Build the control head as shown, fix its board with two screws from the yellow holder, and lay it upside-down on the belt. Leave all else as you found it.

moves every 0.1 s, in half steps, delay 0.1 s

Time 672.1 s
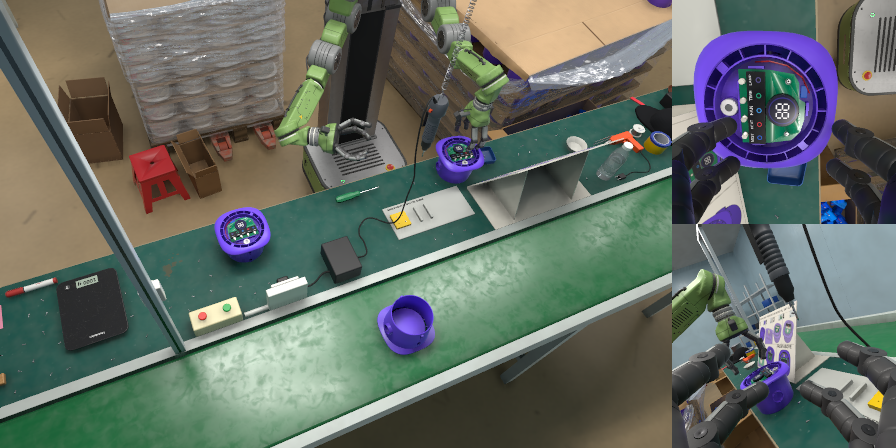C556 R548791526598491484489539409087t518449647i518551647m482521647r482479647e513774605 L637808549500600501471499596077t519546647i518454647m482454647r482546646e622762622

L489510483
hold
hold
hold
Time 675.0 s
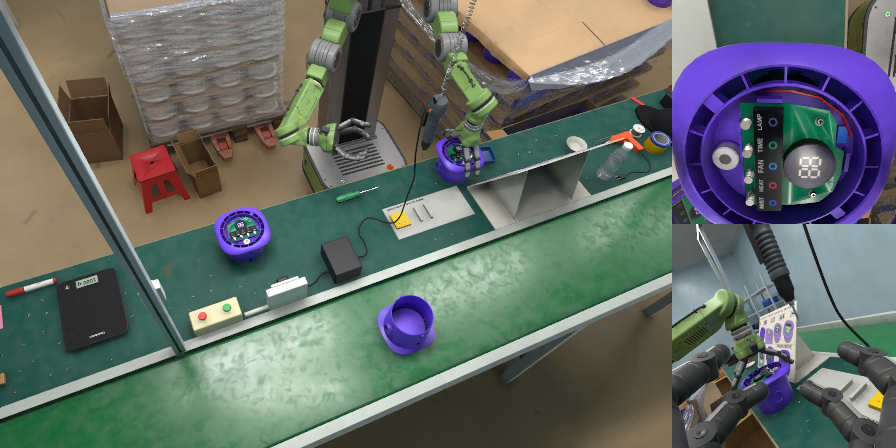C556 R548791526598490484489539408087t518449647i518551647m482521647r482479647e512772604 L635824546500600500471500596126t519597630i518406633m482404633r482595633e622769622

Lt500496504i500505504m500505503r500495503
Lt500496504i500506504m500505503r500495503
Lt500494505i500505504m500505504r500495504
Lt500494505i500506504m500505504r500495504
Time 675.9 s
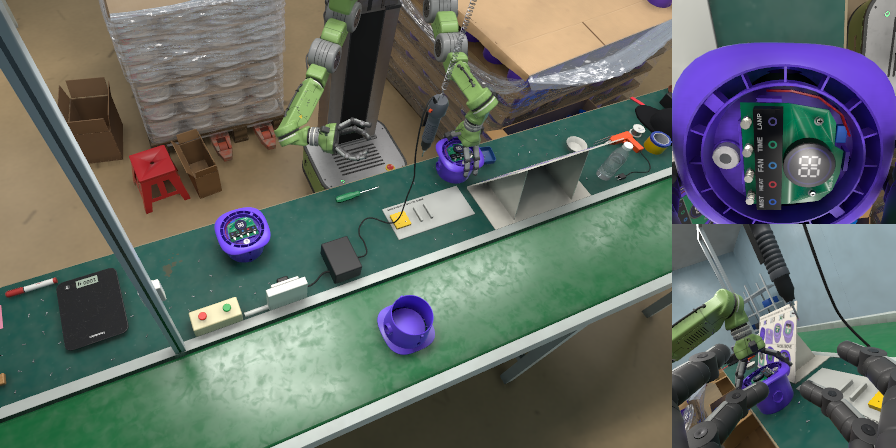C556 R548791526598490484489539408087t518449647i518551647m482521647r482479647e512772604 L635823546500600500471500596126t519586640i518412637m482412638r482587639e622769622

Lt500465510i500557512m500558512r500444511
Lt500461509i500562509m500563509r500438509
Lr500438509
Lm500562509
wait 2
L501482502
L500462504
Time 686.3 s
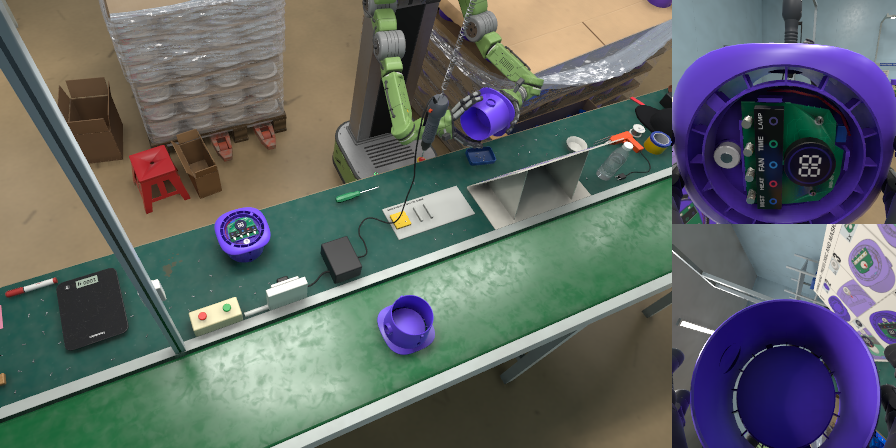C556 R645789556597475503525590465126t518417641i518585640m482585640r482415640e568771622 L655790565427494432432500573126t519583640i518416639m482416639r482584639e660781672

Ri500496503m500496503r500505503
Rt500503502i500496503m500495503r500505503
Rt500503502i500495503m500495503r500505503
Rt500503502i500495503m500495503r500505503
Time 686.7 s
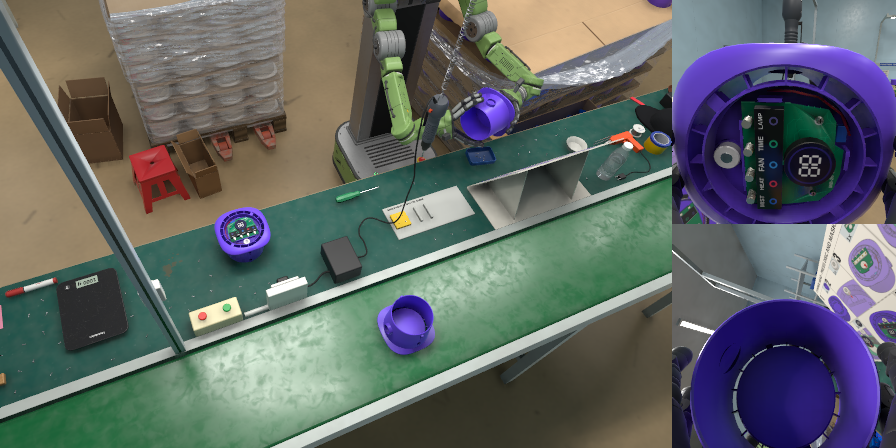C556 R645789556597475503525590465126t518421644i518580643m482580643r482421644e568771622 L655790565427494432432500573126t519583640i518416639m482416639r482584639e660781672

Rt500503502i500494503m500496503r500505503
Rt500503502i500495503m500495503r500505502
Rt500503502i500495502m500494502r500505502
Rt500504501i500501500m500493501r500505501
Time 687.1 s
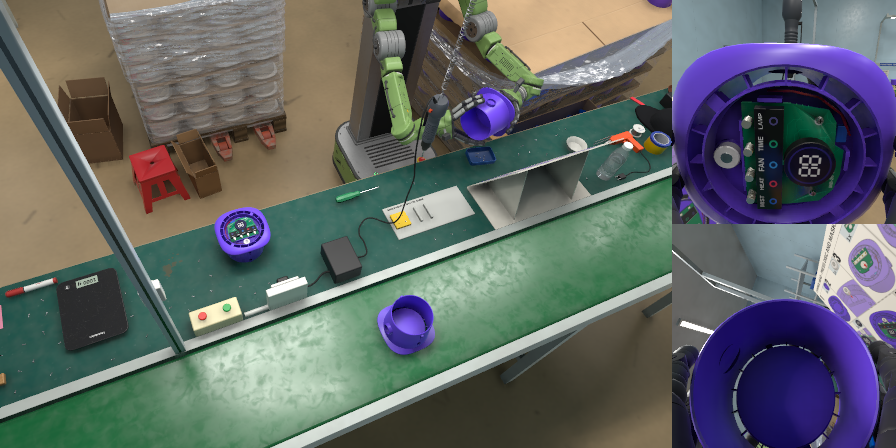C556 R645789556597475502525590465126t518424646i518575646m482574646r482427647e568771622 L655790565427493432432500573126t519583640i518416639m482416639r482584639e660781672

Rt500505500i500501499r500505500
Rt500499499r500504500
Rt500501500i500494502m500496501r500502501
Rt500517505i500470508m500471506r500527506
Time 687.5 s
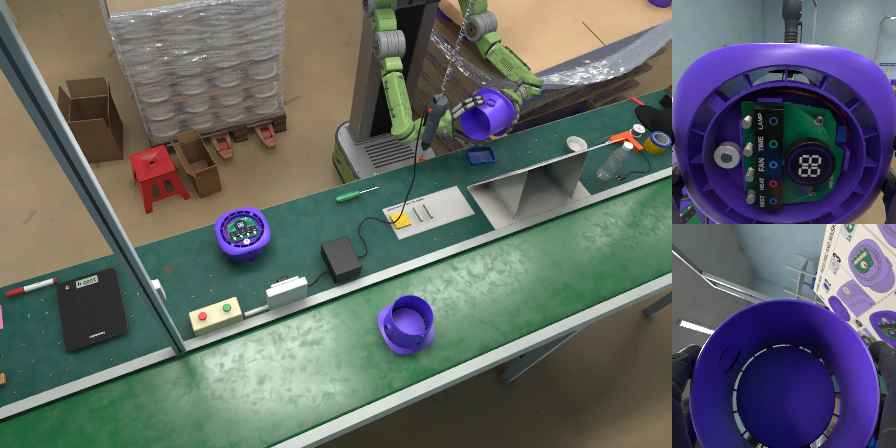C556 R645789556597475502525590465126t518426646i518576645m482572646r482430646e568771622 L655790565427493432432500573126t519583640i518416639m482416639r482584639e660781672

Rt500535507i500446506m500446503r500552503
Rt500543504i500434500m500432496r500567496
Rt500541503i500439499r500567495 L498498501
R501498502m500432495r500567495
Rt500537503m500431494r500567494
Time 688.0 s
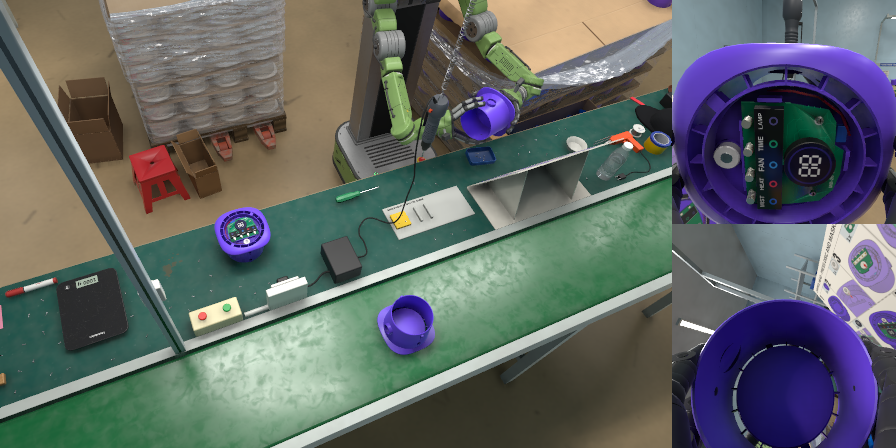C556 R645789556597475503525590464116t518434648i518566648m482569647r482432648e568771622 L655790565427494432432500573126t519583640i518416639m482416639r482584639e660781672

hold
Rm500433495
Lt500468509i500558509m500556509r500447510
Lt500486506i500525509m500525509r500477509
Lt500501500i500500501m500500501r500500501
Lt500501500i500499500m500499500r500501500
Lt500501499i500499499m500499499r500500499
Lt500501499i500499499m500500499r500500499
Lt500503497i500498498m500498498r500502498
Lt500512490i500488493m500489493r500512493
Lt500515488i500484490m500483490r500515491
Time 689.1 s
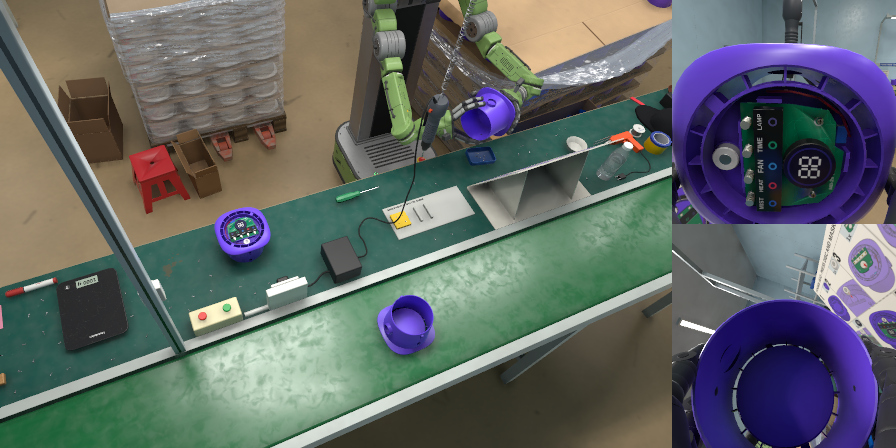C556 R645789556597475503525590464116t518434648i518566648m482569647r482433648e568771622 L655789565427493432432500573126t519588637i518411636m482411636r482588637e660781672

Lt500511491i500488493m500487492r500512493
Li500495497m500495497
hold
Lt499501499
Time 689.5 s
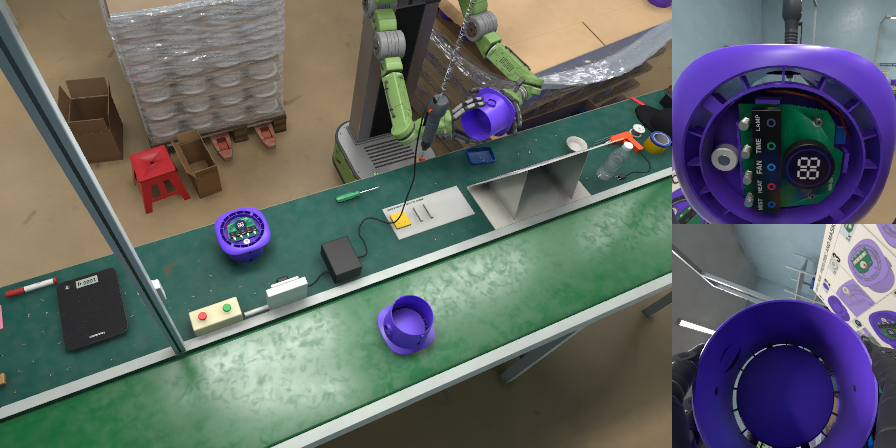C556 R645789556597475503524590464116t518434648i518566648m482569647r482433648e568771622 L655790565427493432432500573126t519600628i518397628m482397629r482603629e660781672

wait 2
L523502525
R496498498501500502500 L547504548
R481496481499502506500e494508494 L566502562e502498506
R465494460496506512500e491504489 L576498570
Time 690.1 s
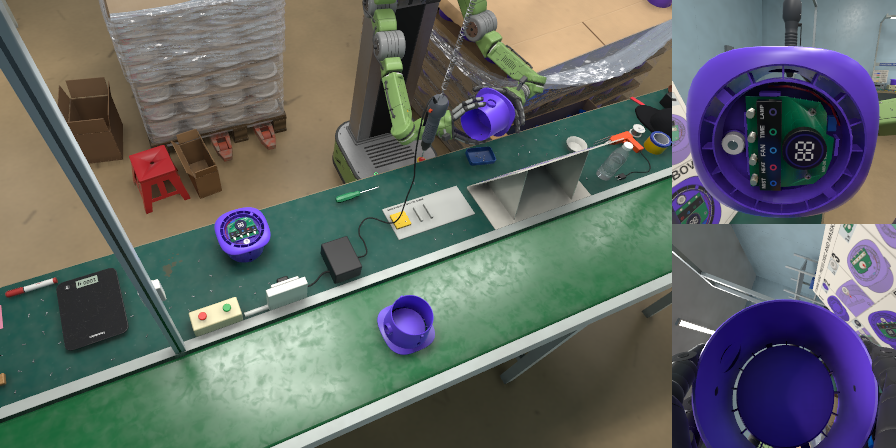C556 R645789555597476503524590465116t518434648i518566648m482569647r482433648e568771622 L660790570427494432432500573126t518600627i518397629m482397629r482602629e660781674

R466498451490512525500e490494492 L581482564
R474502448484516539500e490488504 L584464553
R477506448482520547500e493494512 L586452545
R479504449482522547500e494498513 L585446541
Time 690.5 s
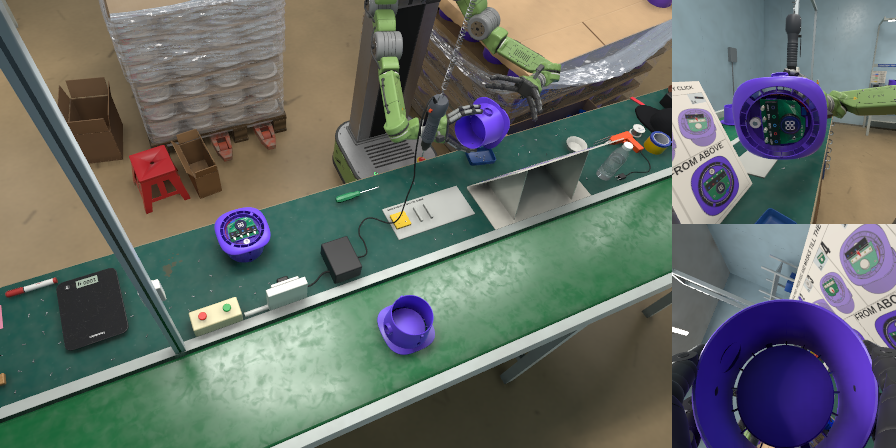C556 R638790543600498494499589455116t518434648i518566648m482569647r482433648e565770621 L680785584427494432432500573126t518600627i518397629m482397629r482602629e666778673

R480502451482522547500 L581444538
R480504451482520547500 L578446536
R482506450484522546500 L568452532
R483506451482522547500 L558460527
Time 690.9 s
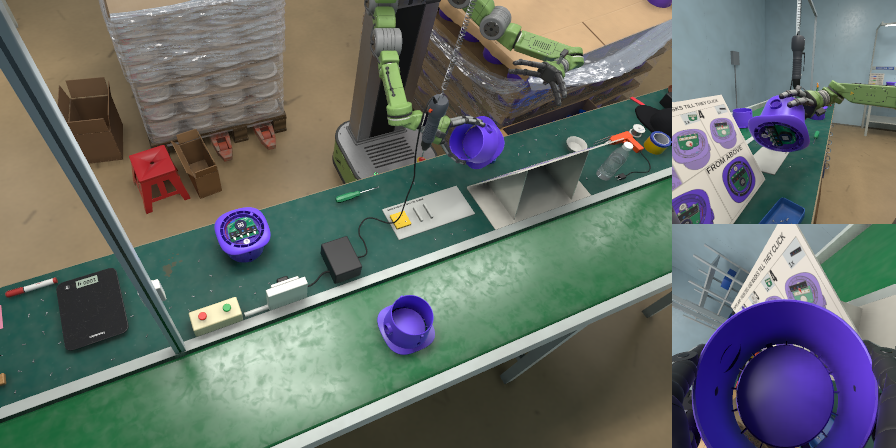C556 R633793531592531477461576447116t518434648i518566648m482569647r482433648e566767622 L698774592427494432432500573126t518600627i518397629m482397629r482602629e677774671

R481504455482522547500 L545466521
R480504458482520547500 L534474516
R479506464482520547500 L518484510
R477506467482522547500i500442499m500432495r500568494
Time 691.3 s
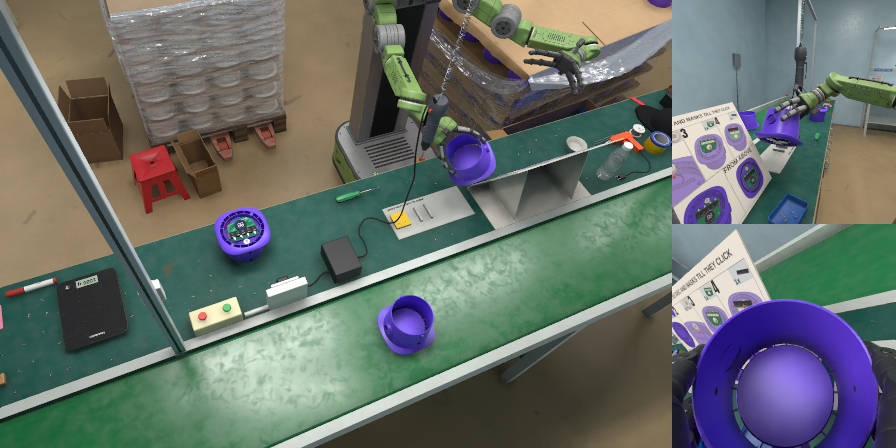C556 R628795520571556458430549448116t518434648i518566648m482569647r482433648e568764622 L707768596427494432432500573126t518600627i518397629m482397629r482602629e683771670

R477506472483520544500
R480506472484518541500
R483506477485516536500
R487504480489514531500
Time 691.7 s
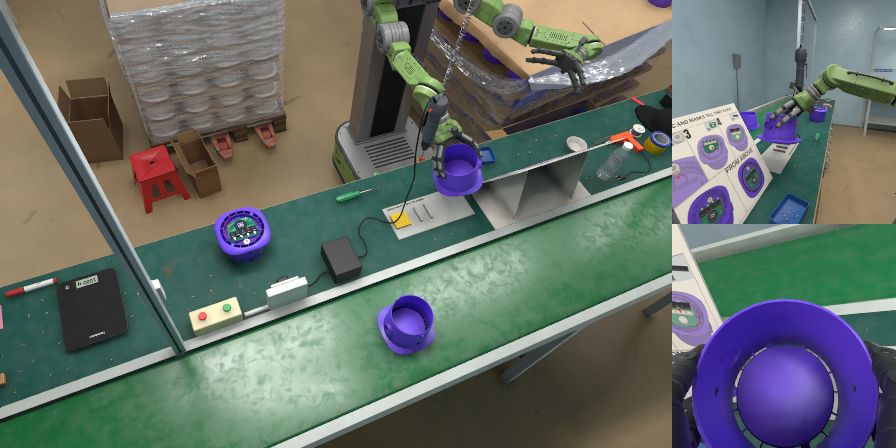C556 R623797513543569442412517455116t518434648i518566648m482569647r482433648e571763622 L707768596427494432432500573126t518600627i518397629m482397629r482602629e682771670

R491504482492512524500
R496502483494508516500
hold
hold
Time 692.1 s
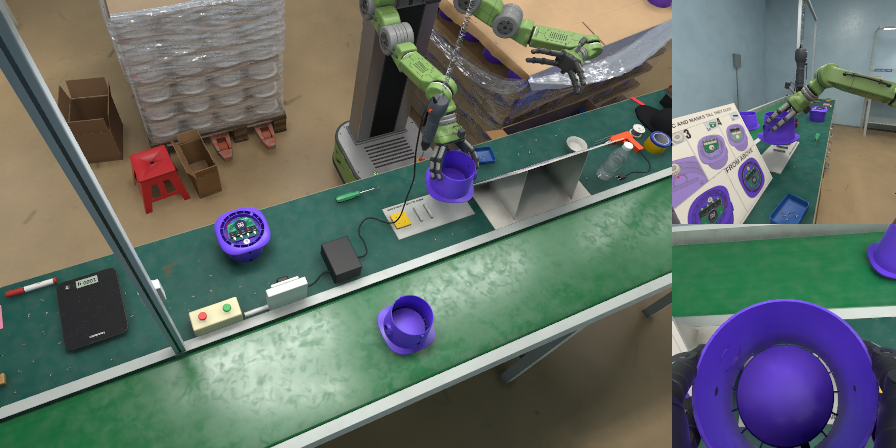C556 R621798508528571435408500461116t518434648i518566648m482569647r482433648e573763620 L707768596427494432432500573126t518600627i518397629m482397629r482602629e682771670

R498496504500500500500
hold
R498498501
B506500500
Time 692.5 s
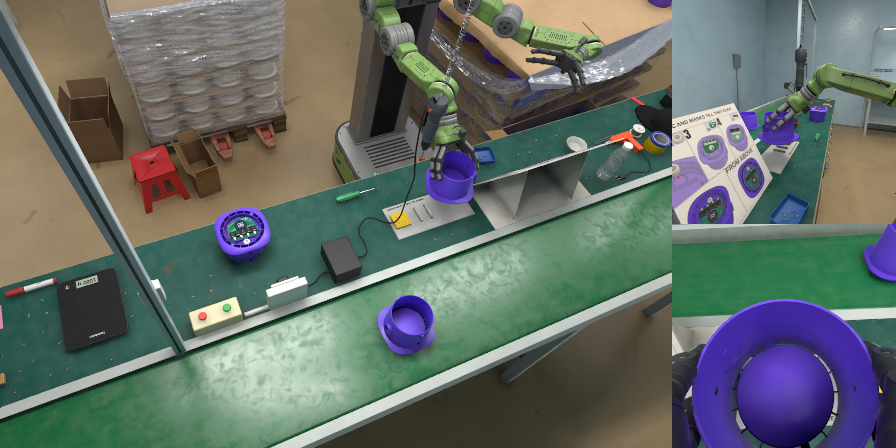C556 R621798508528571435408500461116t518434648i518566648m482569647r482433648e573762620 L707768596427493432432500573126t518600627i518397629m482397629r482602629e682771670

B516500500
B528500500
B538500499
B545501499
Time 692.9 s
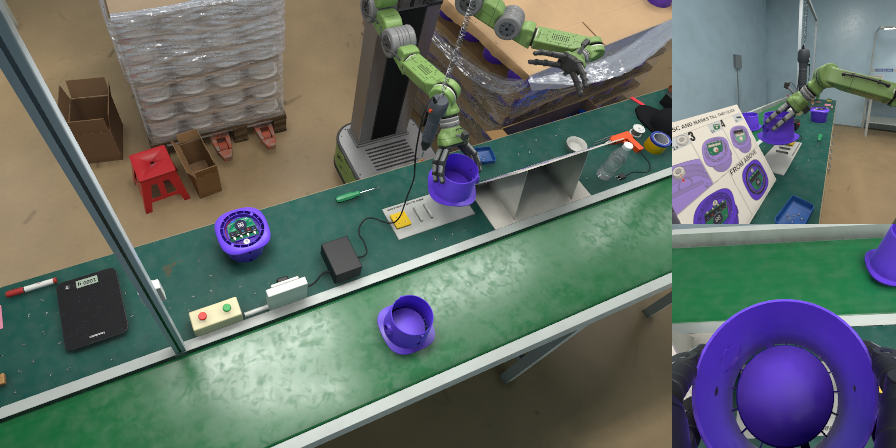C556 R623798501528570435408500461116t518434648i518566648m482569647r482433648e577763609 L710767589427493432432501573126t518600627i518397629m482397629r482602629e687771659

B549501499
B551500500
B550500500
B546500499
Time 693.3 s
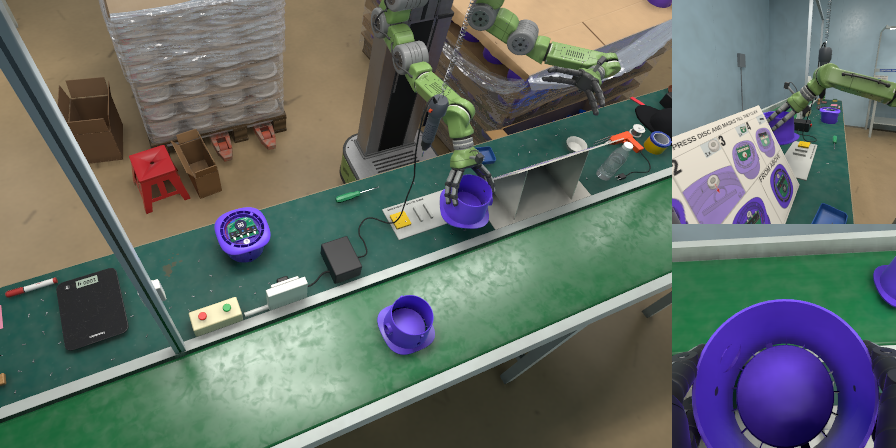C556 R632799480527571435408500461116t518434648i518566648m482569647r482433648e586762589 L719768567427493432432500573126t518600627i518397629m482397629r482602629e695771639

B539500499
B531500500
B520500500
B509500500
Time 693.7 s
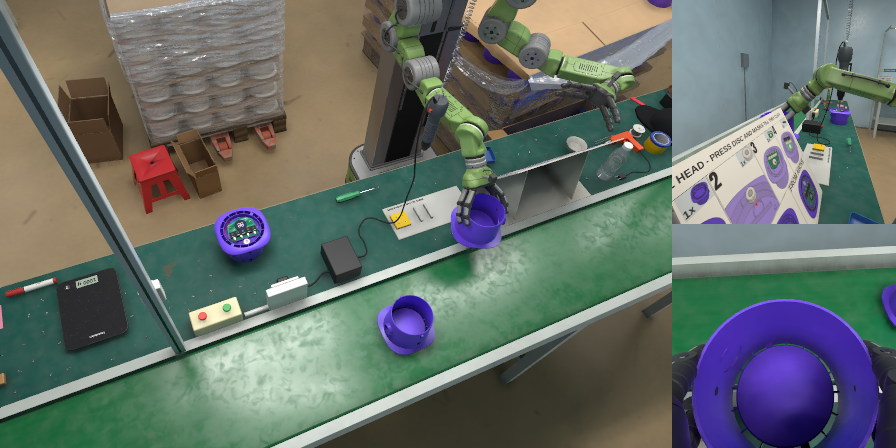C556 R638799465527571435408500462116t518434648i518566648m482569647r482433648e591762577 L725768552427494432432500574126t518600627i518397629m482397629r482602629e700771627

hold
hold
Rt500536503i500443500m500431495r500569494
hold
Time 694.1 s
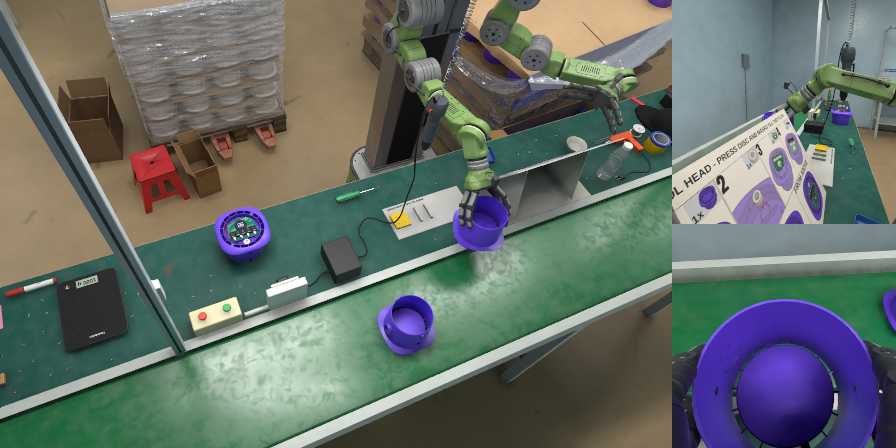C556 R638798465527571435408500462116t518434648i518566648m482569647r482433648e591762577 L725768553427493432432500574126t518600627i518397629m482397629r482602629e701771626

hold
hold
hold
hold
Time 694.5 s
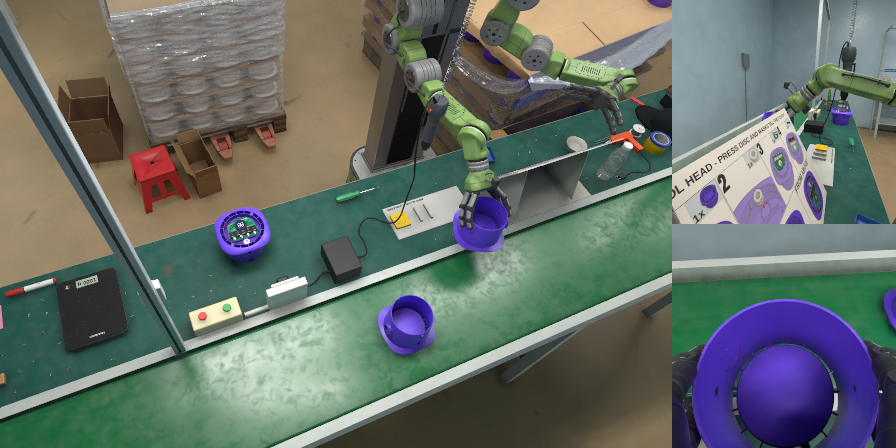C556 R638799465527571435408500462116t518435648i518566648m482569647r482433648e591762576 L726768552427494432432500574126t518600627i518397629m482397629r482602629e701771626

hold
R508508476 Le502486499
R520520449
R526526429
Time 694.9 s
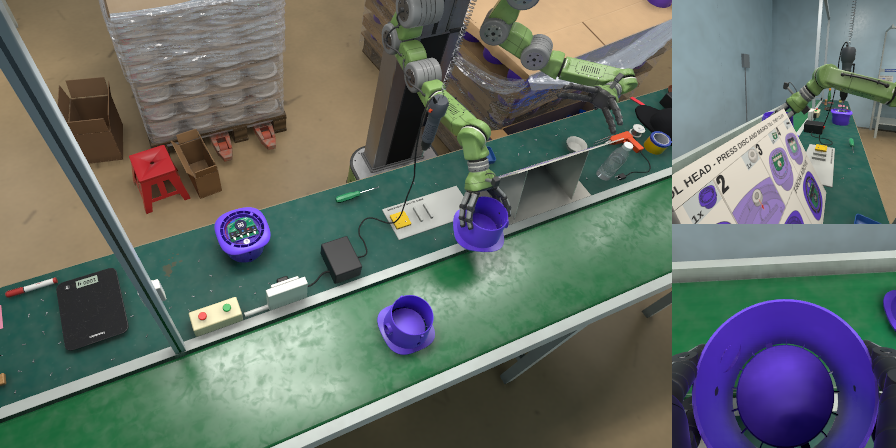C556 R640800461527571435408500462116t518435648i518566648m482569647r482433648e593761571 L725767552427493432432500573126t518600627i518397629m482397629r482602629e701769626

R530530421
R531528418
R530530424
R522538438
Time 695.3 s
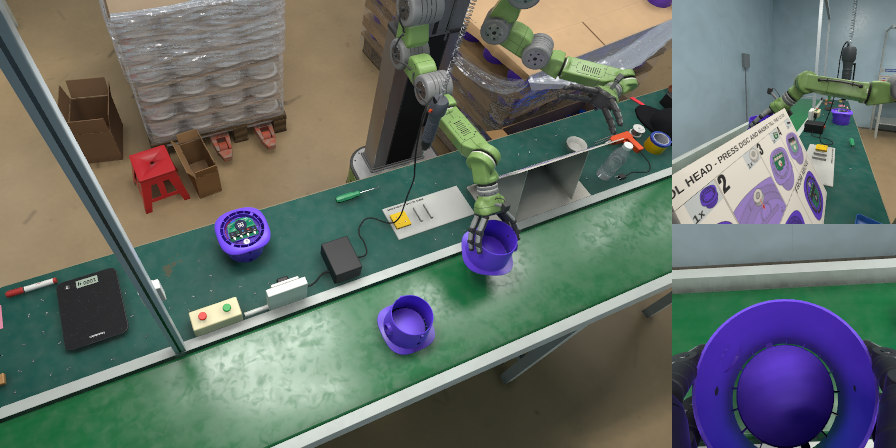C556 R647807444527571435408500461116t518435648i518566648m482569647r482433648e600759554 L725768552427494432432500573126t518600627i518397629m482397629r482602629e701770626

R516544454
R508550476
R502546492
R498540501
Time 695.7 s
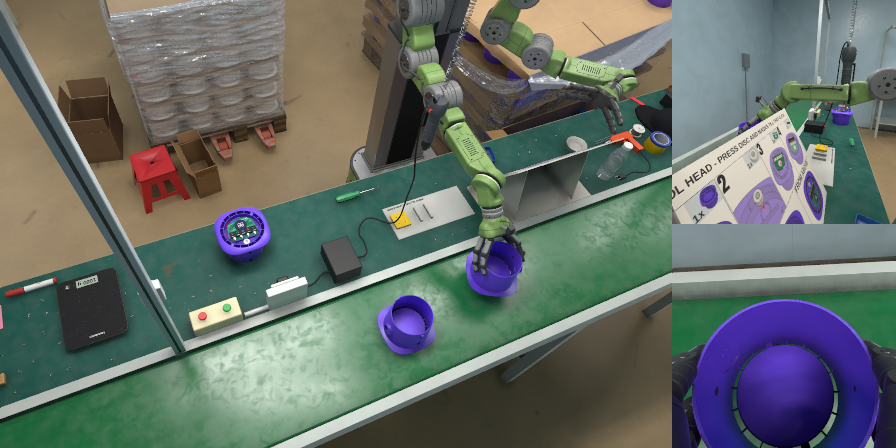C556 R650818435527571435408500461116t518435648i518566648m482569647r482433648e603759545 L725768552427494432432500573126t518600627i518397629m482397629r482602629e701770626

R498528504
R498514504
hold
hold
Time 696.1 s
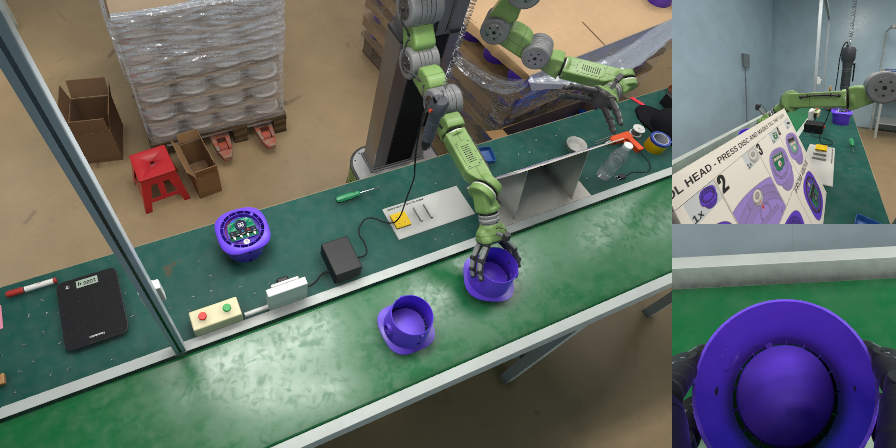C556 R650823435528571435408500461116t518435648i518566648m482569647r482433648e604760545 L725768552427493432432500573126t518600627i518397629m482397629r482602629e701770626

hold
hold
Rt501535503i499444500m499430494r499569493
R497496502
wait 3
R497498502
R497502502
R498504504
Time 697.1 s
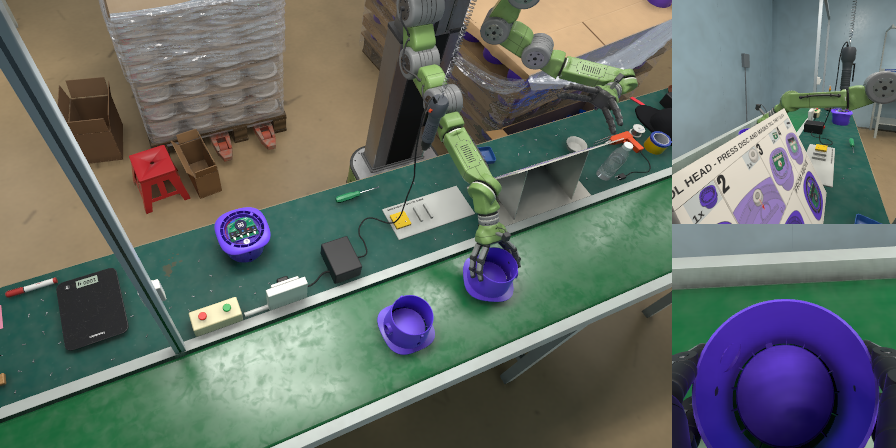C556 R650824435528571435408500461116t519435648i518566648m482569647r482433648e603761545 L725768552427493432432500574126t518600627i518397629m482397629r482602629e701770626

R499506503
R499506503
R498504501
R498504501
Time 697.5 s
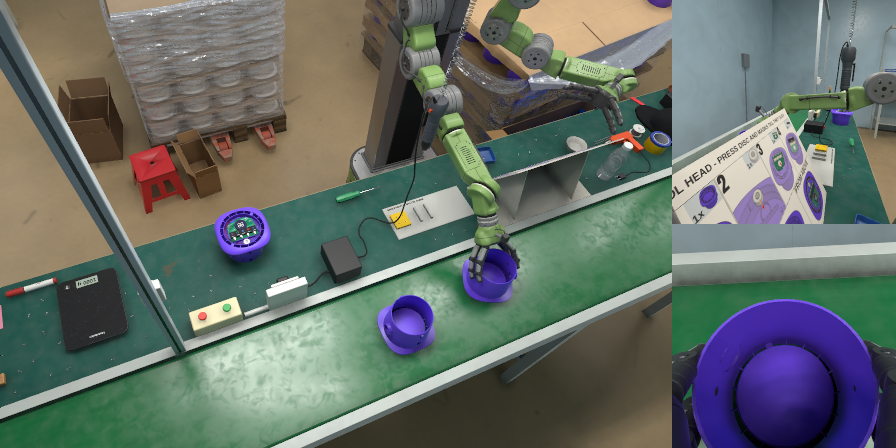C556 R650825435528571435408500461116t519435648i518566648m482569647r482433648e604761545 L725768552427493432432500573126t518600627i518397629m482397629r482602629e701770626

R498506504
R498506504
R498508504
R498512504500500500500
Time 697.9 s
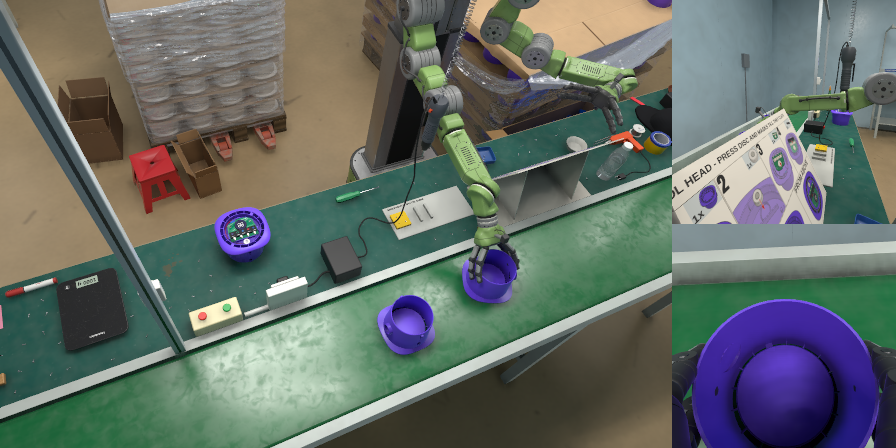C556 R650826435527570434408500461116t519435648i518566648m482569647r482433648e604761544 L725768552427493432432500573126t518600627i518397629m482397629r482602629e701770626

R498500501
R497498502
hold
hold
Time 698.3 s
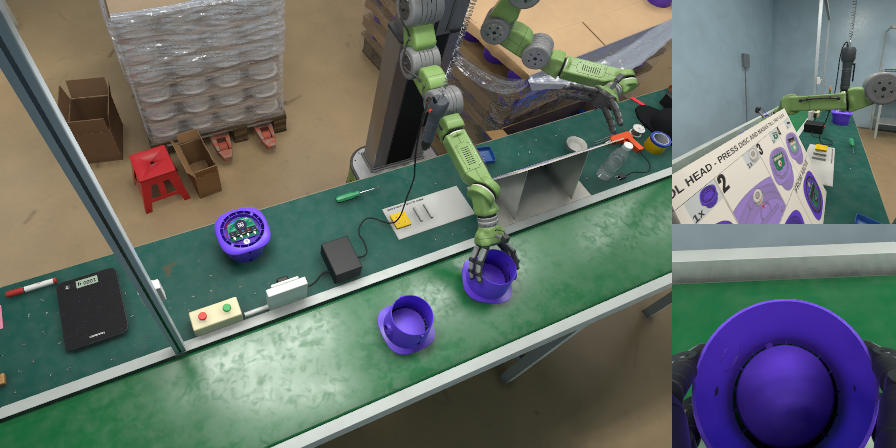C556 R650826435527571435408499461116t519435648i518566648m482569647r482433648e604761545 L726768552427493432432500574126t518600627i518397629m482397629r482602629e701770626

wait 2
Rt500531503i500450501m500435497r500564496
Rt500514503i500477504m500470504r500529504
Rt500499500i500500501m500501500r500500501
Ri500501501r500499500
Rt500500501i500500501m500501500r500499500
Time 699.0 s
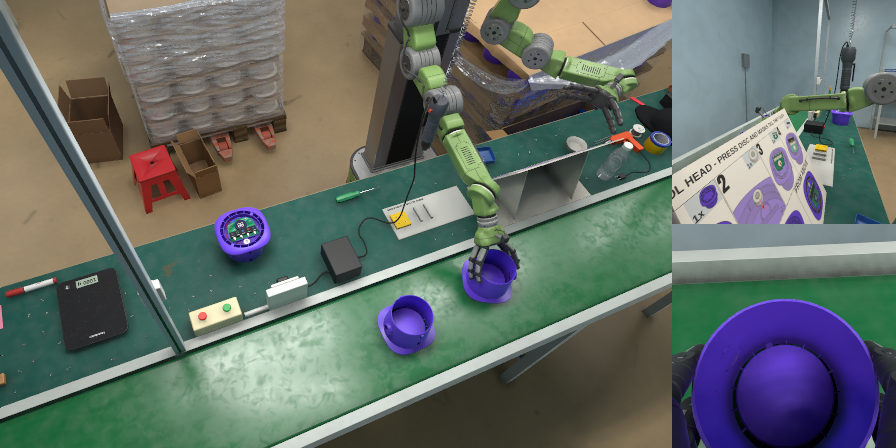C556 R650826435527571435408500461122t519432647i518569647m482571647r482431648e604761545 L725768552427493432432500574126t518600627i518397629m482397629r482602629e701770626

Rt500500501i500499501m500501500r500499500
Rt500498501i500500501m500503500r500497500
Rt500490495i500508496m500510495r500489495
Rt500481489i500516491m500515492r500484491
Rt500477483i500524483m500518488r500481487
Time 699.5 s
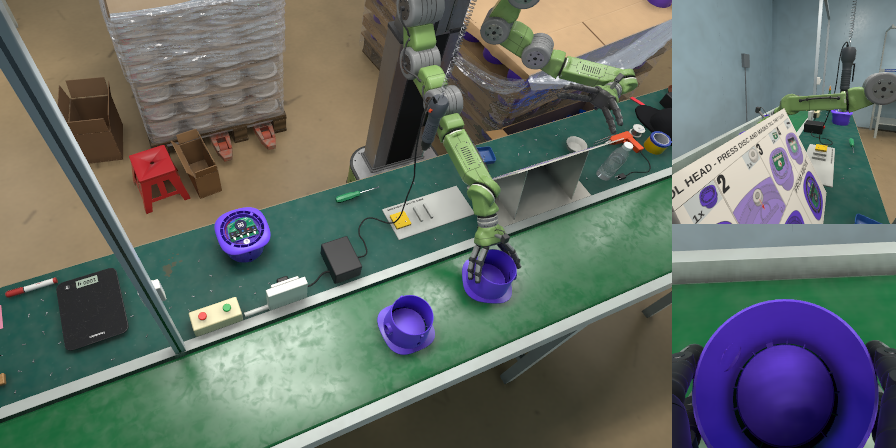C556 R650826435527571435408500461126t519424645i518576645m482577645r482424646e604761545 L725768552427493432432500574126t518600627i518397629m482397629r482602629e701770626

Rt500480484i500522485m500520487r500479486
Rt500487489i500517489m500517489r500482488
hold
Ri500505497
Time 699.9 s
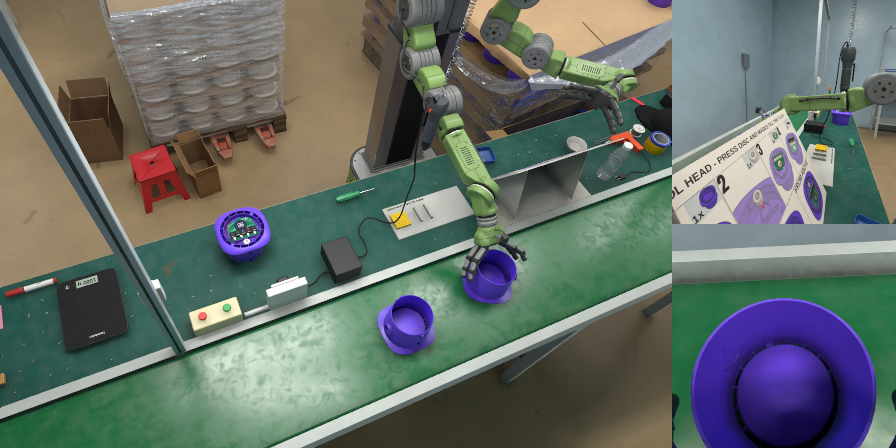C556 R650826435527571435408500461126t519400628i518600630m482600631r482401631e604761545 L725768552427493432432500574126t518600627i518397629m482397629r482602629e701770626

Rm500501499
hold
hold
R494478513e493510514
R488456526e485520533
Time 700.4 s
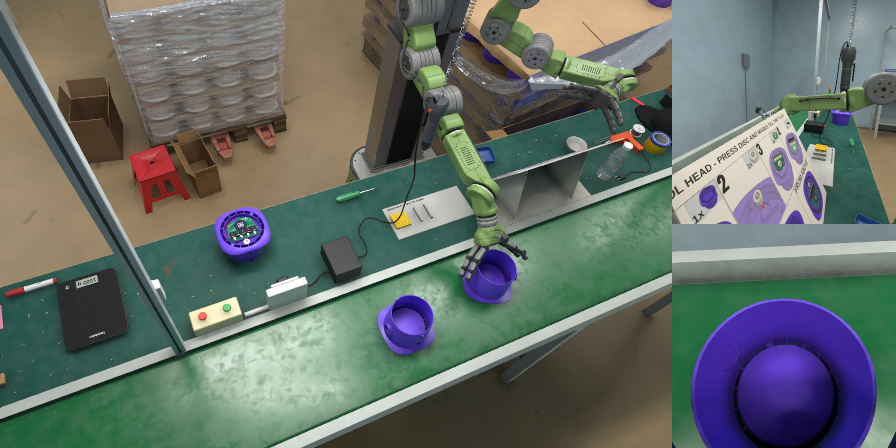C556 R650825436527571435408500461126t519399627i518602629m482602629r482398629e603762546 L725768552427493432432500574126t518600627i518397629m482397629r482602629e701770626

R483436540
R477426550
R474430559
R473442565
